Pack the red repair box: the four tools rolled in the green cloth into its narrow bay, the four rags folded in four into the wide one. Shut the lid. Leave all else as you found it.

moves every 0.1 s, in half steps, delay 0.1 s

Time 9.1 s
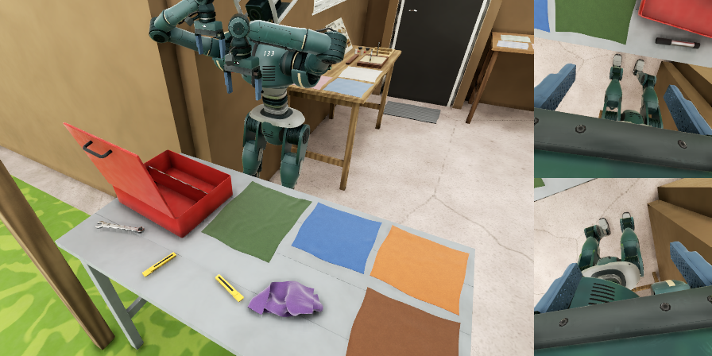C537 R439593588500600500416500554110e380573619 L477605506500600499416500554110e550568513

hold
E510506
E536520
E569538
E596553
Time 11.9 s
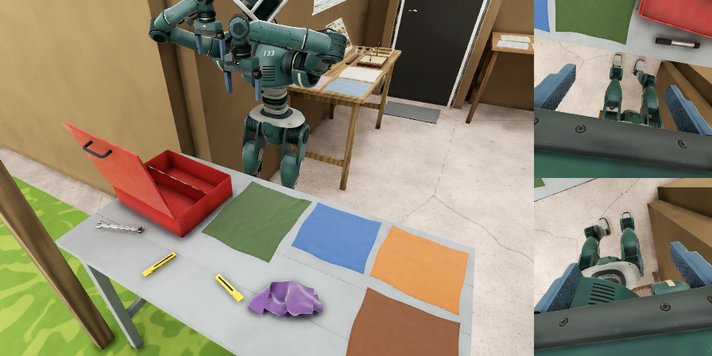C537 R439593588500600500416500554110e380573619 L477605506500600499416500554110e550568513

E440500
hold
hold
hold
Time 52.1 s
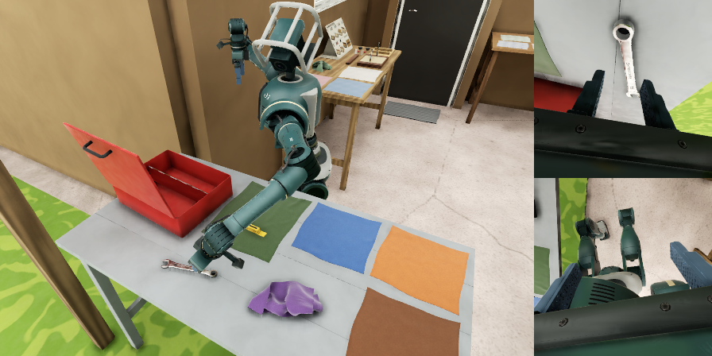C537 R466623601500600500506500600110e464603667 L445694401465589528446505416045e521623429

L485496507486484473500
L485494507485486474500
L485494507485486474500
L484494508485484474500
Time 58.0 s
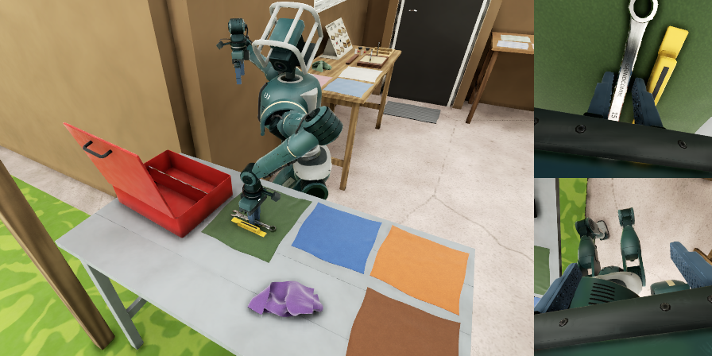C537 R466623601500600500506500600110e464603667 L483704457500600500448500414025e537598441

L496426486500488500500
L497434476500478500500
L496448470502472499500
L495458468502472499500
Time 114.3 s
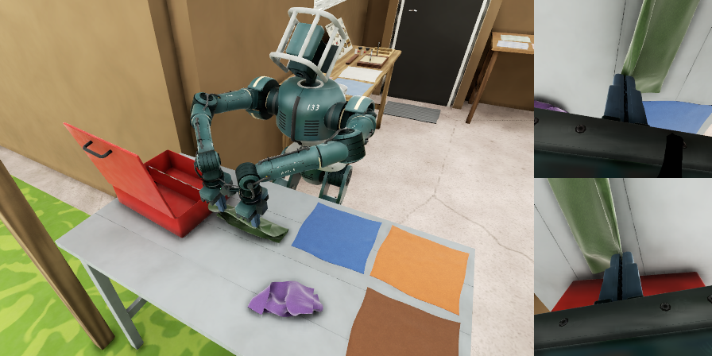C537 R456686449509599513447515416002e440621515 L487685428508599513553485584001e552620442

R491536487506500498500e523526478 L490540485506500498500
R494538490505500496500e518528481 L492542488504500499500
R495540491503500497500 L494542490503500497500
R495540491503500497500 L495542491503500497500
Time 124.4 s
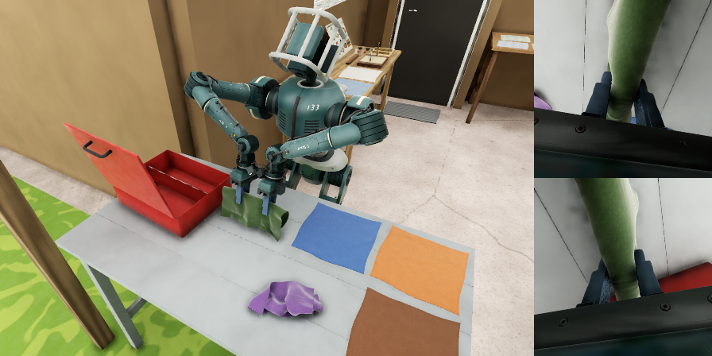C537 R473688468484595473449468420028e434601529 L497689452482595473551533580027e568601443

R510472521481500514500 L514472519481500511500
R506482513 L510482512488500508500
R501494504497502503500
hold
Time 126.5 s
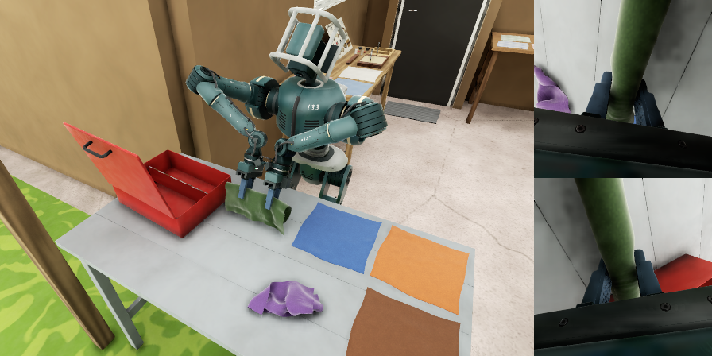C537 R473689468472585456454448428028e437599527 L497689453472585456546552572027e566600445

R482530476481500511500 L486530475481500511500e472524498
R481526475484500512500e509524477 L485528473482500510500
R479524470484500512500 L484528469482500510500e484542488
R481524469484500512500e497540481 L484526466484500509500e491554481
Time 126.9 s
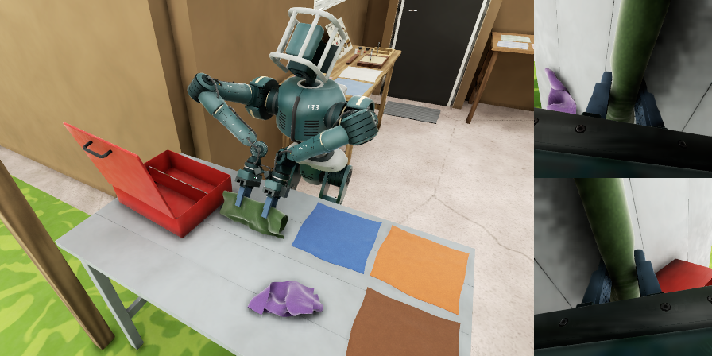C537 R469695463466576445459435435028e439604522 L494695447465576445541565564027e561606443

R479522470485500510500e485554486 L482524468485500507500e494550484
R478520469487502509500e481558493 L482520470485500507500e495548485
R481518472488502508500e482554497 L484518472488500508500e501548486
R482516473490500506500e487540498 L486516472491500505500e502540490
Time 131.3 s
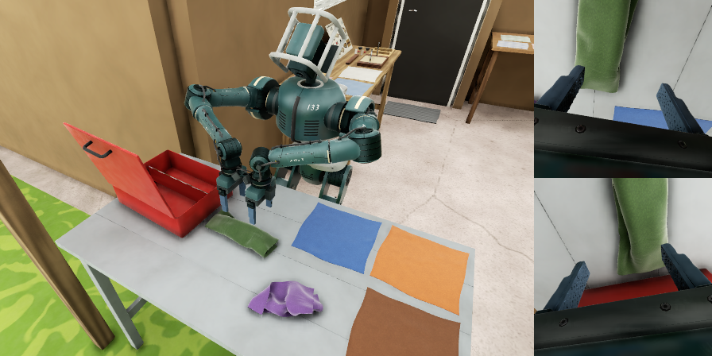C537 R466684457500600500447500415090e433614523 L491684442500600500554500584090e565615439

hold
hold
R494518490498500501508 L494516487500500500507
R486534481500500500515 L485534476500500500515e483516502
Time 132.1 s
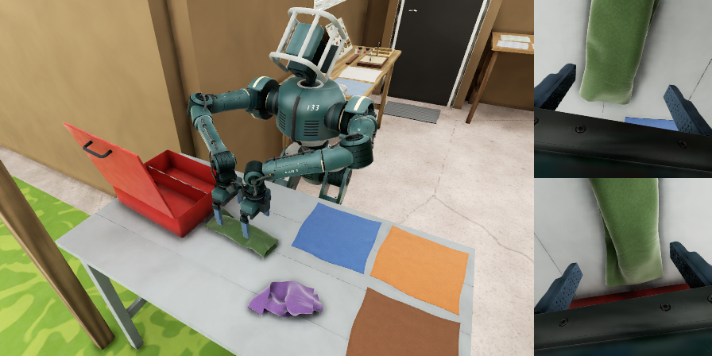C537 R462694452500600501446501416109e435621519 L487694435500600500554500584110e560621439

R494540490 L494542490
R497540497e503516495 L499540496
R500540500e503514495 L500540500
R500538500 L500538500
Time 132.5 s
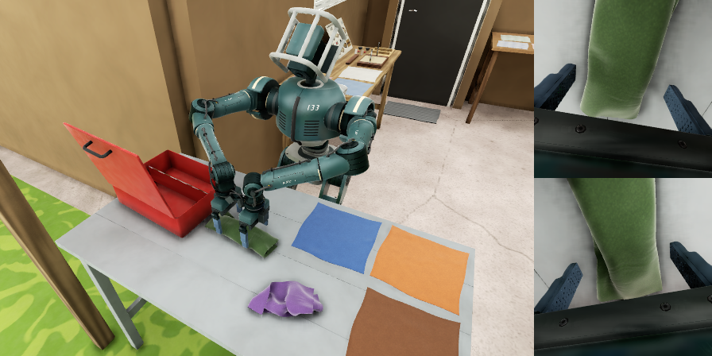C537 R461702451500600500446501416109e436625517 L486703434500600500554500584110e558627439

R500528500 L500528500
R500518500 L498516501
R500510500 L498510501
R500508500 L500508500
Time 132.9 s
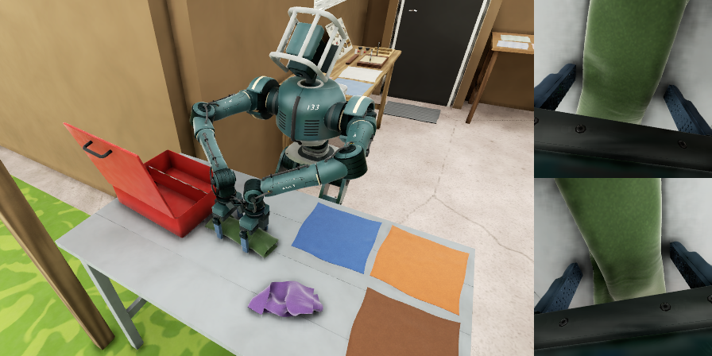C537 R461707451500600500446500416109e436628517 L486707434499600500554500584110e557629439

hold
L500502500
hold
L500500500
R500500500500500500497 L500500500500500500497
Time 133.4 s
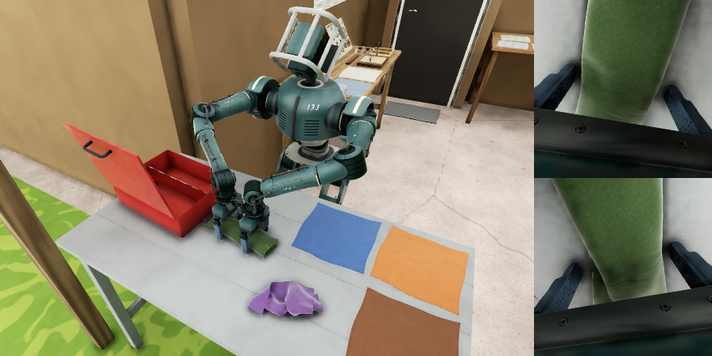C537 R461708451500600500446500416109e436628517 L486708434499600500554501584110e557630439

hold
R500500500500500500497 L499500498500498500496
R499500498500500500497
L500500500
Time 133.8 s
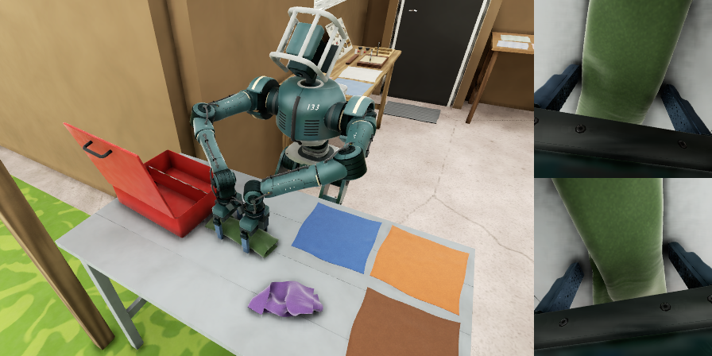C537 R461707450500600500446500416103e436628517 L486708434499600500553501585103e557630439

hold
R503500500500500500497 L500500500500500500497
R502500499
R499500498500500500496 L500500500500502500497
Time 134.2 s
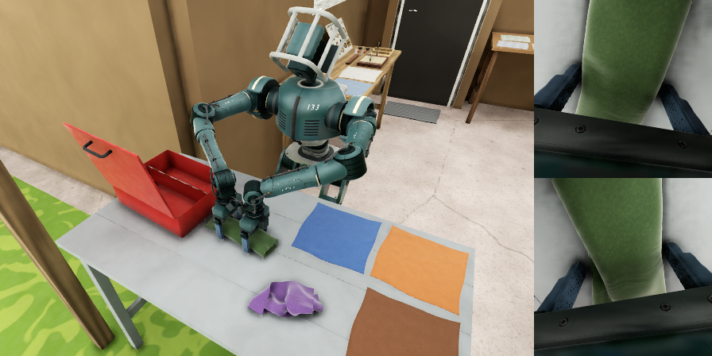C537 R461707450500600500446500416100e436628516 L486708434499600500553501585100e557630439

hold
hold
R500500500500500500497 L500500500500500500497
hold
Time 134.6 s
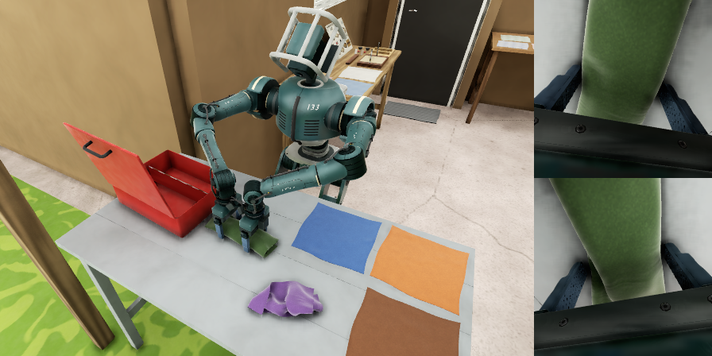C537 R461708450500600500446500416093e436628516 L486708434499600500554501584094e557630439

R499500498500500500497 L499500498500498500497
hold
R500500500500498500497 L499500498500500500497
R500500500
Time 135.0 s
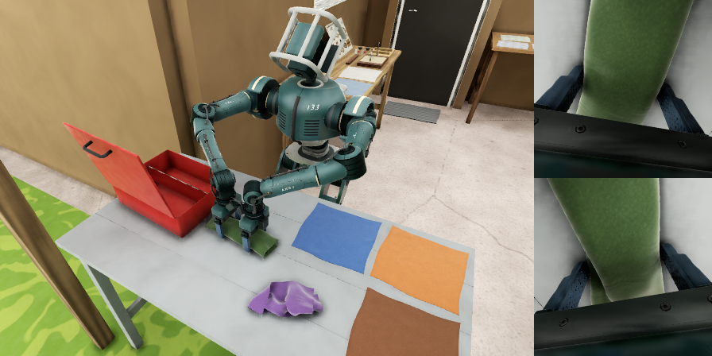C537 R461708450500600500447500416087e437628516 L486708434499600500553501585088e557630439

R500500500500500500497 L500500500500500500497
hold
R500500500500500500497
hold
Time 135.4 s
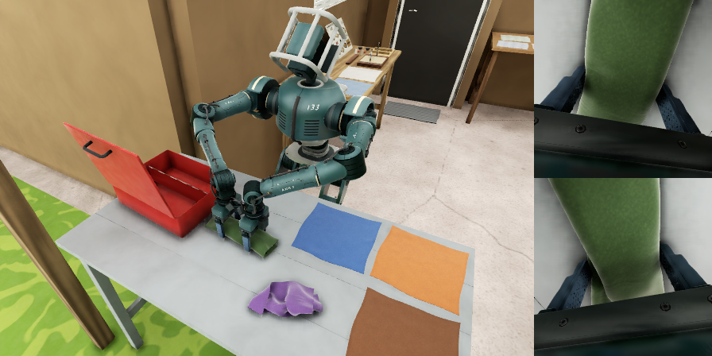C537 R461708450500600500447500415081e436628516 L486708434499600500553501585085e557630439

R500500500500500500497 L502500499500500500497
hold
R500500497500500500497 L499500498500500500497
hold
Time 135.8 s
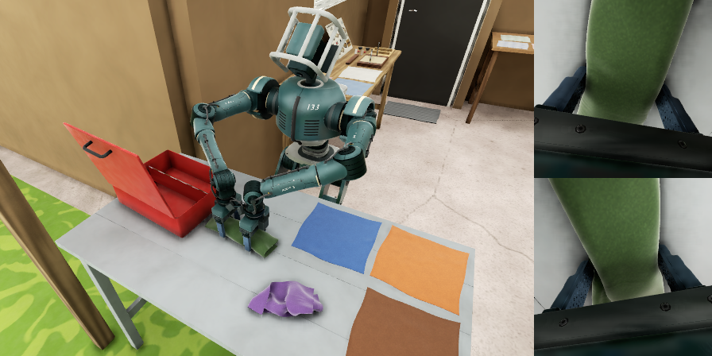C537 R461707450500600500447500415075e437628516 L486708433499600500553501585079e557630439

hold
hold
R500500500500500500497 L500500500500500500497
hold
R499500498500500500497 L500500500500500500497
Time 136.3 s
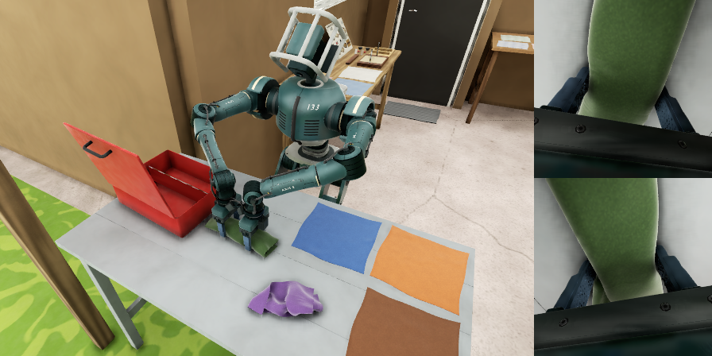C537 R461708450500600500447500415073e437629516 L486708433499600500553501585076e557630439

hold
L500500500500500500497
hold
hold
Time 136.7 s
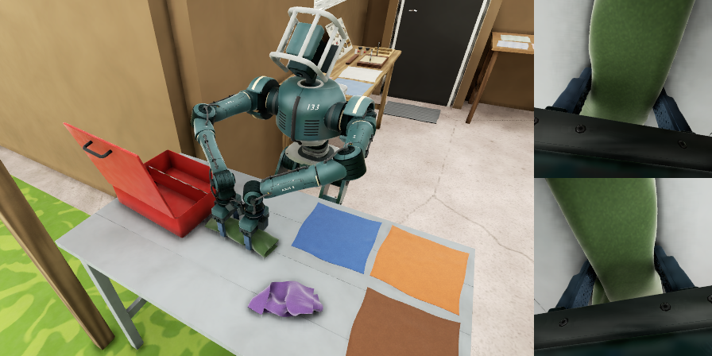C537 R461708449500600500447501415070e437629516 L486708433499600500553501585070e557630439

hold
R500500500500500500497 L500500500500500500497
hold
R500500500500500500497 L500498500500500500497
R500500500500500500497
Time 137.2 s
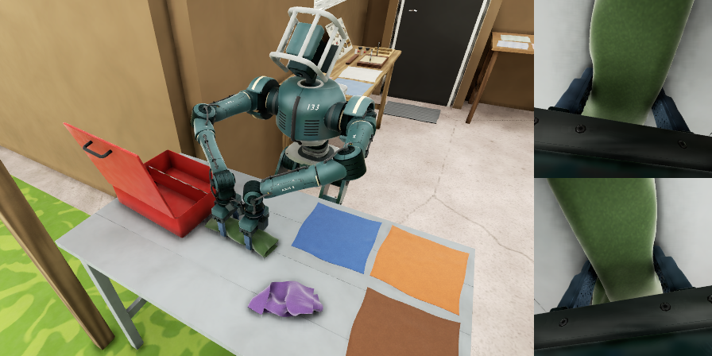C537 R461707449500600500447501415065e437629516 L486708433499600500553501585064e557630439

R500500500500500500497 L500500500500500500497
hold
R500500500498500501497 L500500500500500500497
hold
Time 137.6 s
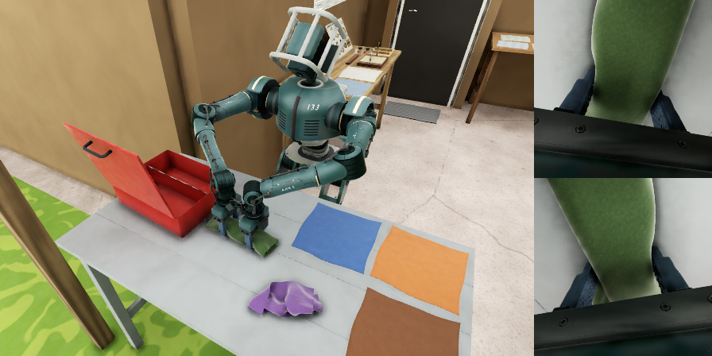C537 R461707449500600500447500415060e437629516 L486708433499600500553501585058e557630439

R498500501500500500497 L500498500500500500497
hold
R500500500
R500500500500500500497 L500500500500500500497
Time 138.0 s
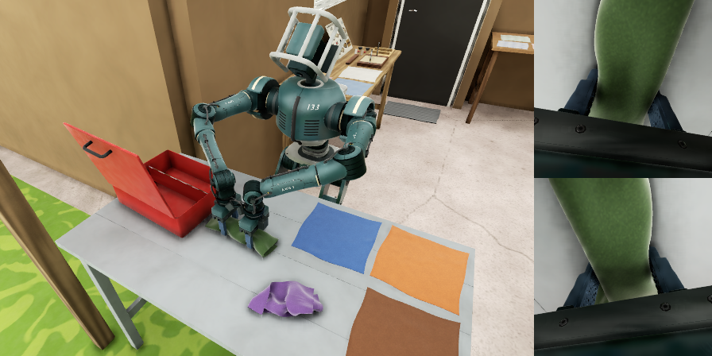C537 R461707450500600500447500415057e437628516 L486708433499600500553501585055e557630439

hold
R500500500500500500497 L500500500500500500497
hold
R500500500500500500497
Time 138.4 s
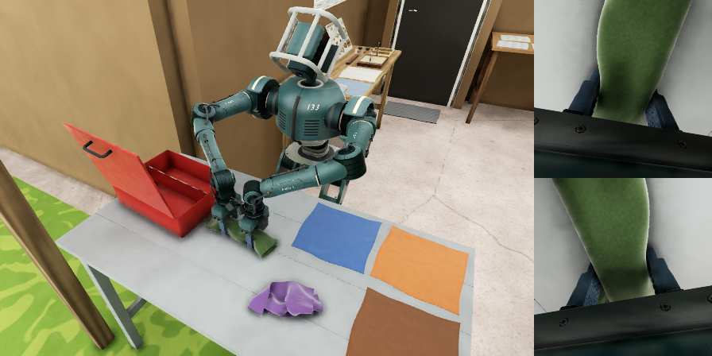C537 R461707450500600500446500416051e437628516 L486707434499600500553501585050e557630439

hold
hold
hold
R500500500500500500497 L500500500500500500497
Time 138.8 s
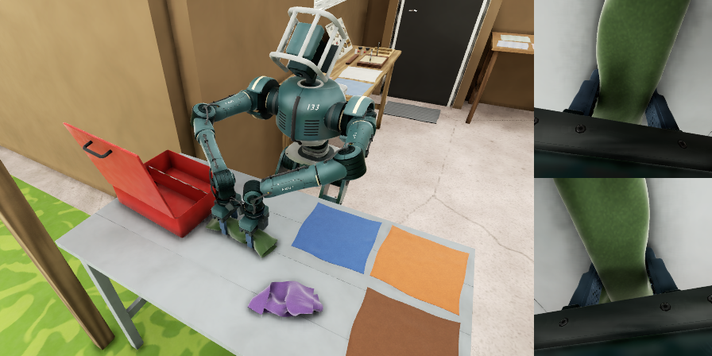C537 R461707450500600500446500416049e437628516 L486707434499600500553501585050e557630439

hold
R500500500500500500497 L500500500500500500497
L500500500500500500497
R500500500500500500497 L502500499500500500497
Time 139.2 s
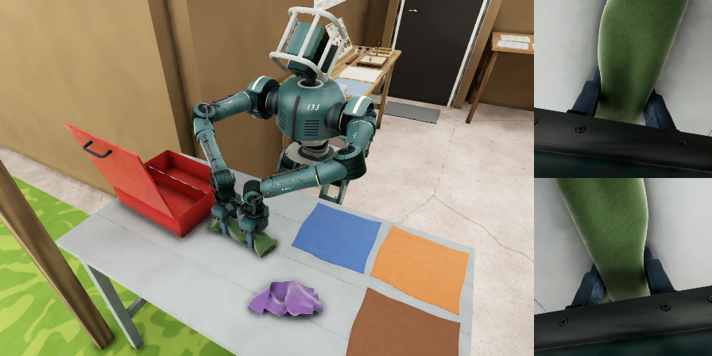C537 R461707450500600500446500416044e437628516 L486707434499600500553500585044e557630439

L502500499500500500497e496492501
R500500500500500500497 L500500500500500500497
R500500500500500500497 L497500500500500500497
L499500498500500500497
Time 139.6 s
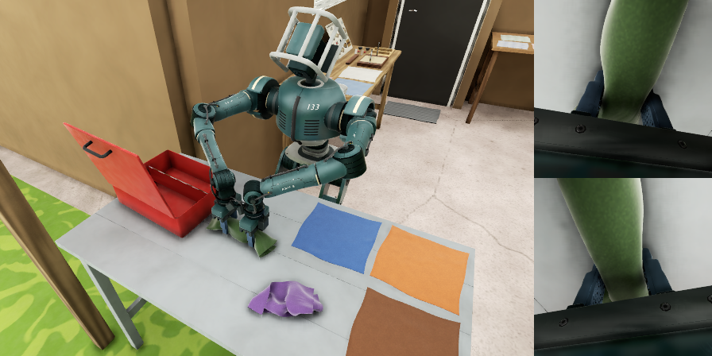C537 R461707450500600500446500416040e437628516 L486707434500600500553500585038e557629439

R500502500500498500497 L500500500500500500497
R500502500500498500497 L500500500500500500497
R500502500500500500497 L500500500500500500497
hold
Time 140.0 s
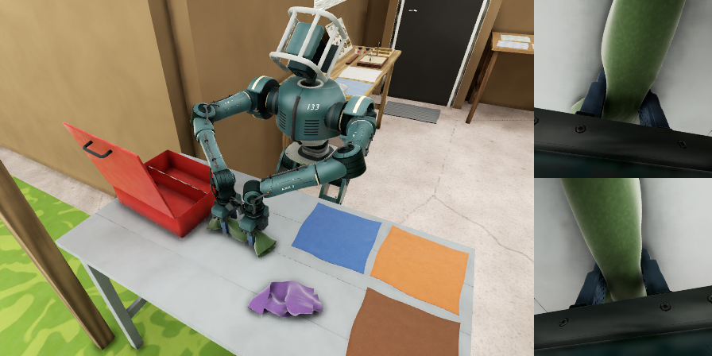C537 R461707450500600500447500415037e437628516 L486707434500600500553500585033e557629439

R500502500500500500497 L500500500500500500497
hold
R500502500500500500497 L500500497500500500497
hold
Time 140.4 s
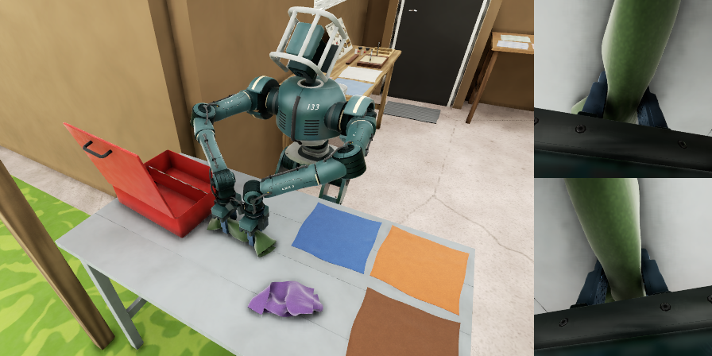C537 R461707450500600500446500416036e437628516 L486708434500600500553500585031e557629439

R500502500500498500497 L499500498499500498497
L500500500
R500502500500500500497 L500500500500500500497
hold
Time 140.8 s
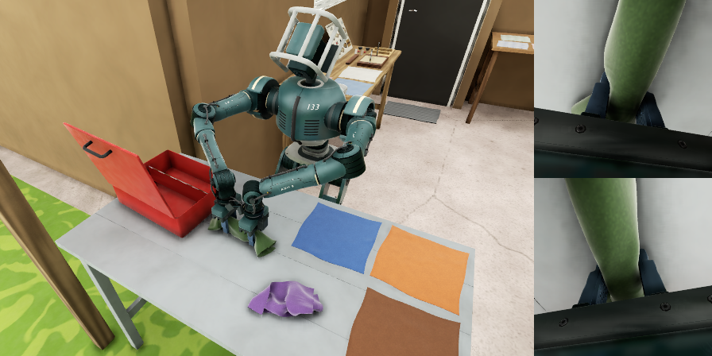C537 R461707450500600500446500416033e437628516 L486708433500600500553500585027e556629439

R500502500500500500497 L500500500500500500497
hold
R500502500500498500497
hold
hold
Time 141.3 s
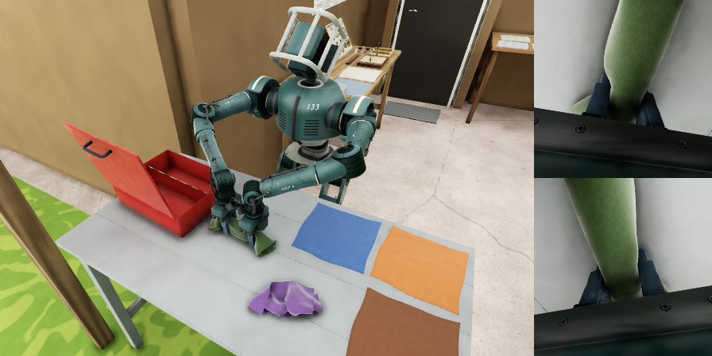C537 R461707449500600500446500416032e436628516 L486707434500600500553500585027e557629439

R501478502 L501476502
R501454504500500500497 L503452503
R502440506500500500497e497464508 L504440505500500500497
R504442507500500500497e498460510 L504440507
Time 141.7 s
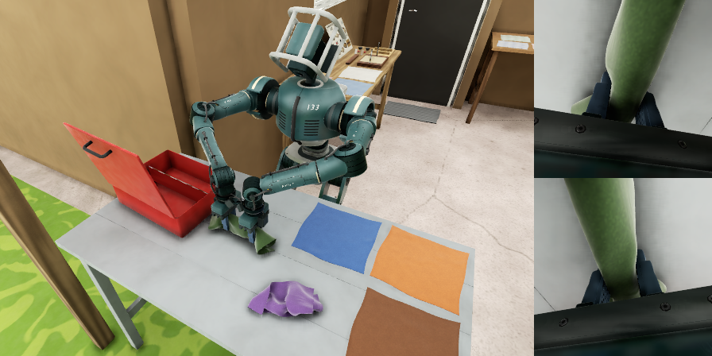C537 R461701450500600500446500416027e436624518 L486701434500600500553500585027e558625439

R504442507500500500497 L504440507
R505442509 L505442509
R510444515500500500497 L510444515e515466502
R514446522 L517446522e518464503
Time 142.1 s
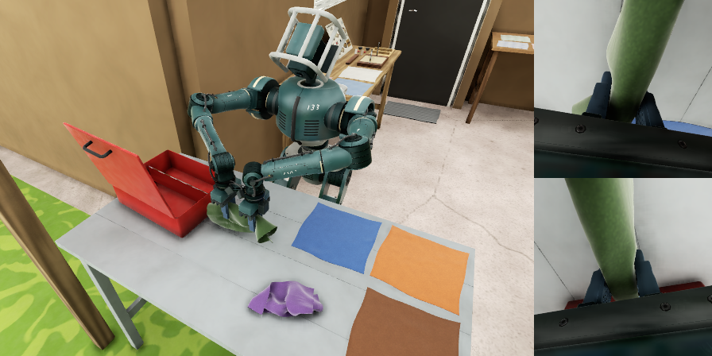C537 R462689452500600500446500416026e435617521 L487689436500600500553500585027e561618439

R522448534501498502500 L523450536e523466502
R527454543 L527456543e527470500
R528458547 L529458546e528468502
R528460547 L531460548
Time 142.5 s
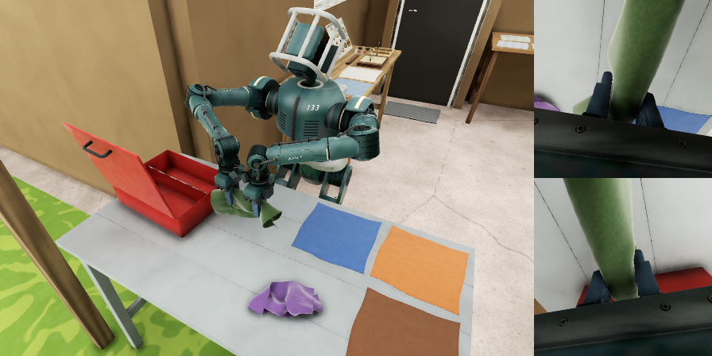C537 R467678459500600500447500415026e433610526 L492678443500600500553501585027e567611440

R529460549 L532460549
R528464544 L530464543
R516478528 L518476527
R506492510
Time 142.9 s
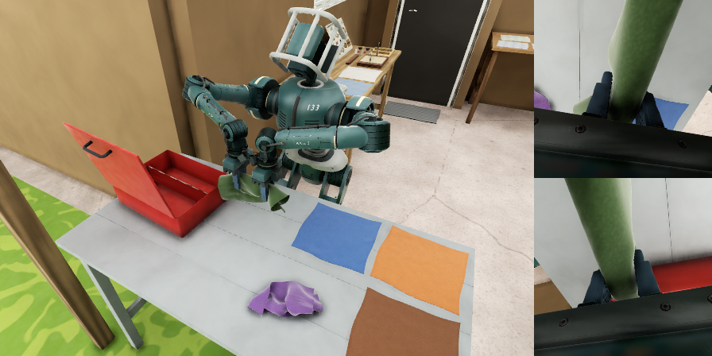C537 R473670469500600500447499415026e431605530 L498670453499600499553501585027e572606440

R500500500502500499500 L500500500
hold
hold
hold
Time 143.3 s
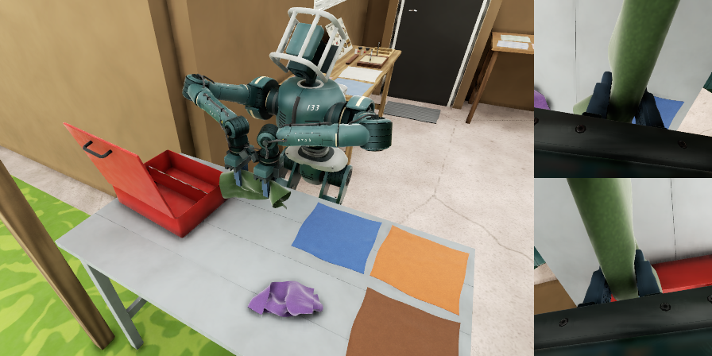C537 R473670469500600500447500415026e431606530 L498670453500600500553500585027e572606440

hold
hold
hold
hold
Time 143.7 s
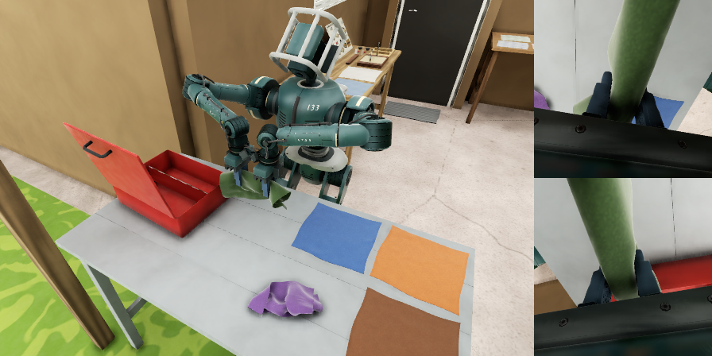C537 R473670469500600500447500415026e431606530 L498670453500600500553500585027e572606440

hold
hold
B500498500
B500497500
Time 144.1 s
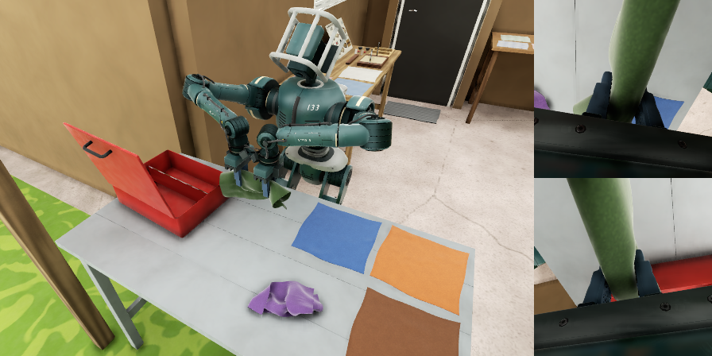C537 R473670469500600500447500415026e431606530 L498670453500600500553500585027e571606440

B500496500
B500495500
B500493500
B500492500
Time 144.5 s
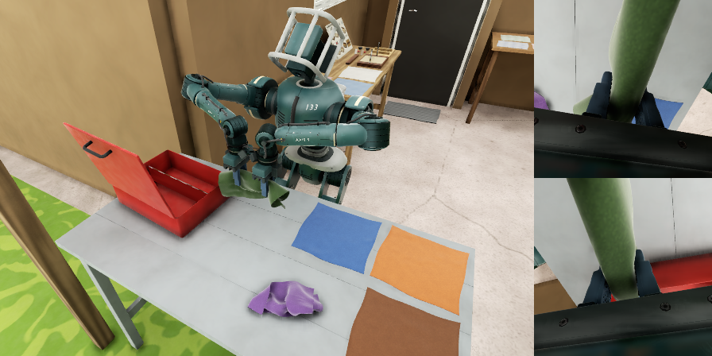C537 R472670470500600500447500415026e429606532 L497670454500600500553500585027e570606442

B500492500
B500491500
B500490500
B500489500
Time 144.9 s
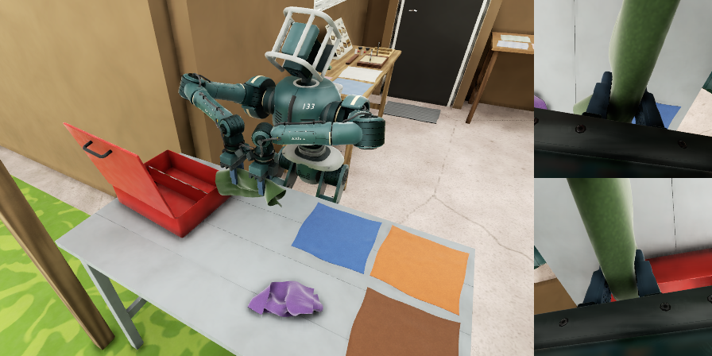C537 R468670472500600500447500415026e425606534 L493670456500600500553500585027e566606444

B500489500
B500490500
B500490500
B500490500
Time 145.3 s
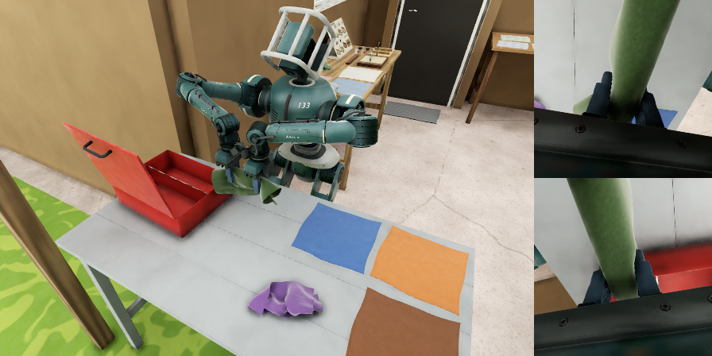C537 R464670475500600500447500415026e422606536 L489670459500600500553500585027e563606446

B500490500
B500491500
B500492500
B500494500
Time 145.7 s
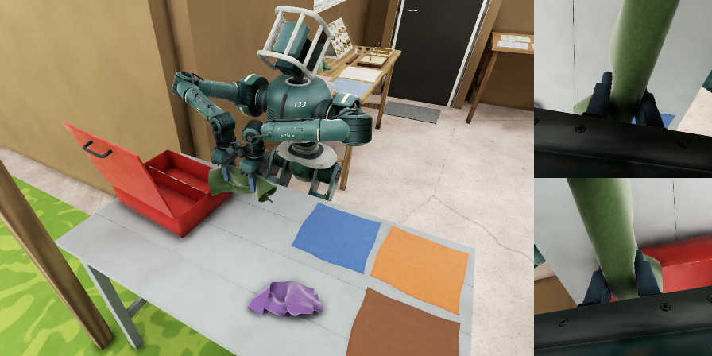C537 R461670477500600500447500415026e418606538 L486670461500600500553500585027e559606448

B500495500
B500495500
hold
B500498500
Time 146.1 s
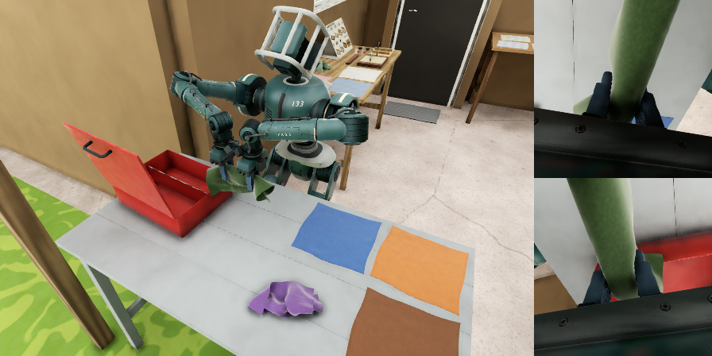C537 R459670478500600500447500415026e417606539 L484670462500600500553500585026e558606449

B500498500
L500500500500500500497 B500492500
B500484500
B500480500
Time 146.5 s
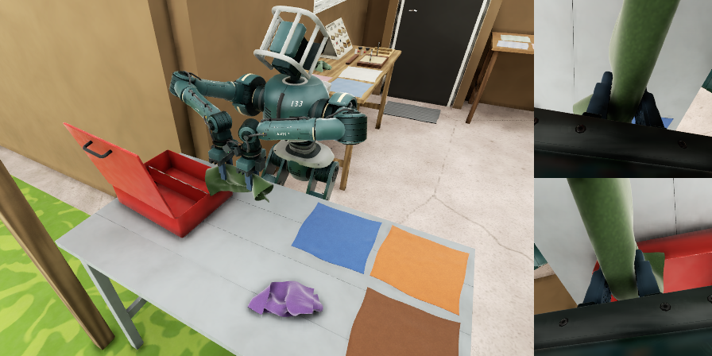C537 R458670479500600500447500415026e414606541 L483670463500600500553500585026e555606451

B500482500
B500490500
hold
hold
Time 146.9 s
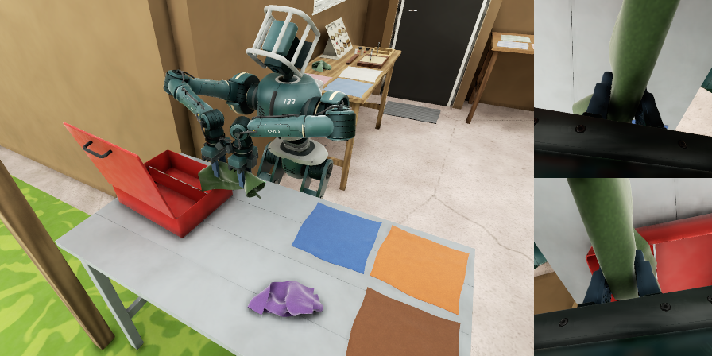C537 R452670483500600500447500415026e410606544 L477670467500600500553500585026e550606454

hold
hold
hold
hold
